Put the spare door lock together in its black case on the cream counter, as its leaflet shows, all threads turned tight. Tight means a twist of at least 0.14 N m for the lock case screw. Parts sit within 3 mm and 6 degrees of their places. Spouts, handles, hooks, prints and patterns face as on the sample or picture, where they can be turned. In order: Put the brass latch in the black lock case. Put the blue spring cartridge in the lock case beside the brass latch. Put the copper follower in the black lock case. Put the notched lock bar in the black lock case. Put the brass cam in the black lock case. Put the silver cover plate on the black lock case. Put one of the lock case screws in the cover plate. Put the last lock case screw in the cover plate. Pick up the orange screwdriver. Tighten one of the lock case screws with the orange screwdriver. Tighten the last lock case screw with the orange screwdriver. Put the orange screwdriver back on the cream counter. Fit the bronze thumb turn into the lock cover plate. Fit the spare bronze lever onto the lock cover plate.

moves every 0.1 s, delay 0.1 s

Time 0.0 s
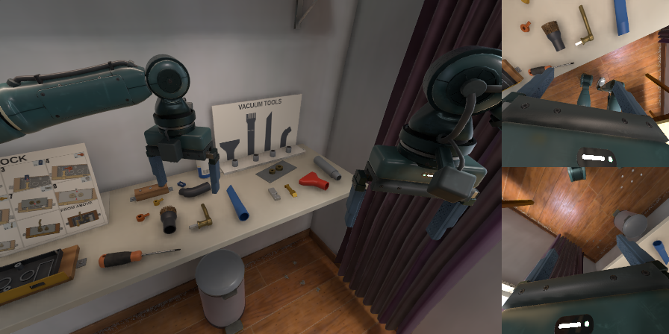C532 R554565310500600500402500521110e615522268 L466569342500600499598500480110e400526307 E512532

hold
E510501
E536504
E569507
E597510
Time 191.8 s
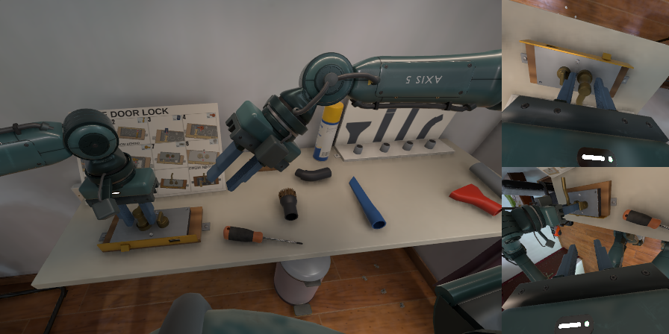C541 R486564315431571482569571516032e597523311 L441597318501600499401501489035e383536271 E486541

L500468500
L500461500e501480498
L498453498e501475496
L497448494
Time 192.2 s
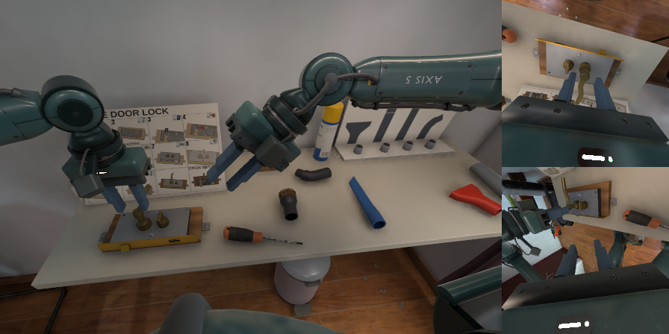C541 R486564315431571482569571516032e597523311 L441583318501600499401501489035e383531270 E486541

L494448486
L490454477500500501500
L485466465
L482480456e479494464
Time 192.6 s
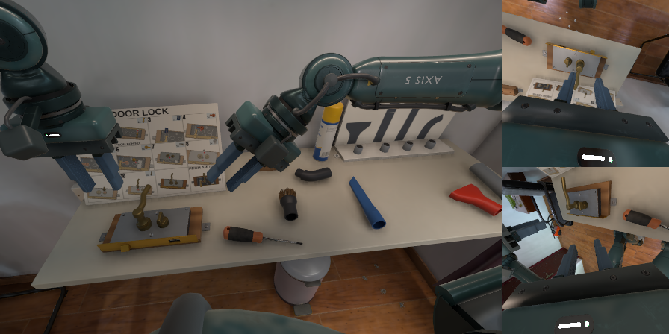C541 R486564315431571482569571516032e597523311 L438563311500600499401500489035e381522265 E486541

L480492453500500500500e477501459
L481498455e479505459
L484501463
L489501475500499500500
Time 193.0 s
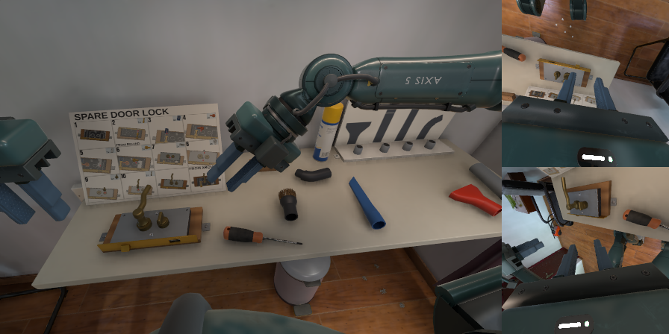C541 R486564315431571482569571516032e597523311 L430559292500600500401500489035e372521249 E486541

L495501487
hold
hold
hold
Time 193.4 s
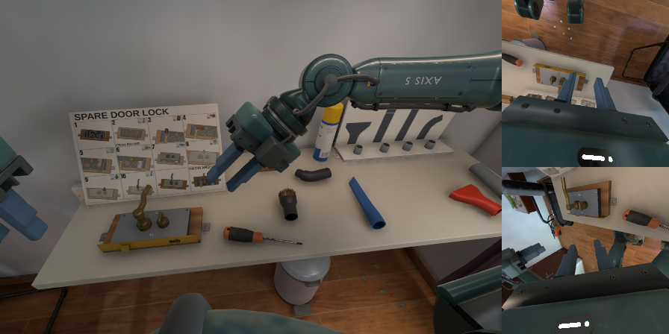C541 R486565315431571482569571516032e597523311 L428559287500600500401500488035e369523242 E486541

hold
hold
hold
hold
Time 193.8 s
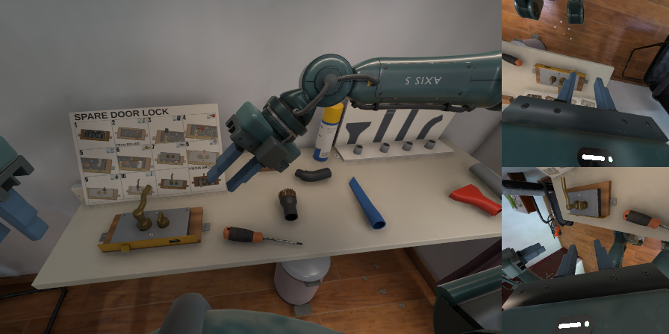C541 R486565315431571482569571516032e597523311 L428559287500600500401500488035e370523243 E486541

hold
hold
hold
hold
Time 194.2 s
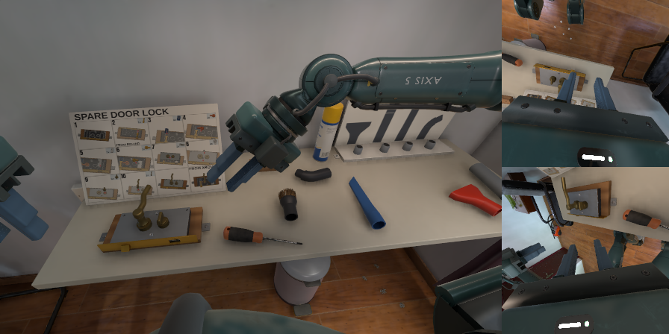C541 R486565315431571482569571516032e597523311 L428559287500600500401500488035e370523243 E486541

done
